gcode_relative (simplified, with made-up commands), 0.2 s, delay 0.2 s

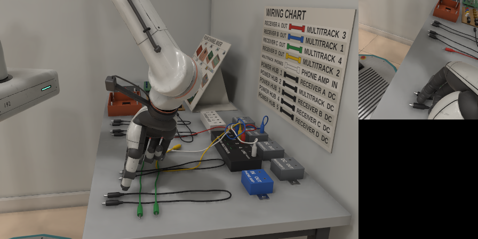R 480 -49 32, -26 -28 -92, -32 93 -19, 49, tips 21 19 177, 21 115 178, 9 62 105, -14 57 94, -31 55 85. Base. Camera 748 -704 422, -20 92 -34, 98 21 0

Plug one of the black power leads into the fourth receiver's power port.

G91 G1 X-3.8 Y11.3 Z-0.3 A0.0 B0.0 C0.0 S48.0
